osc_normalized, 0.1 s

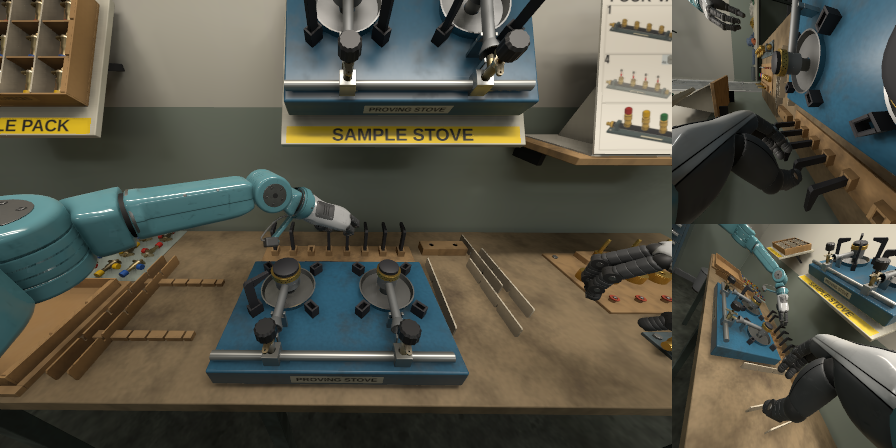R 406 -386 183, 18 19 -96, 64 72 26, 45, tips 15 17 124, 22 76 125, 4 77 125. L 680 -4 120, 66 -12 -74, 15 99 -3, 27, tips 15 -26 124, 21 -68 125, 5 -68 125. Base. Head 0 33. Camera 212 0 438, 84 0 -54, 0 -100 0

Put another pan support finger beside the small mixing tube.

[0.000, 0.000, 0.000, 0.000, 0.000, 0.000, 0.06, 0.000, 0.000, 0.000, 0.000, 0.000, 0.000, 0.000, 0.000, 0.000, 0.064, -0.045, -0.002, 0.011, 0.011, 0.051, 0.44, 0.000, 0.000, 0.000, 0.000, 0.000, 0.000, 0.000, 0.000, 0.000, 0.000, 0.000, 0.000, 0.000, 0.000]
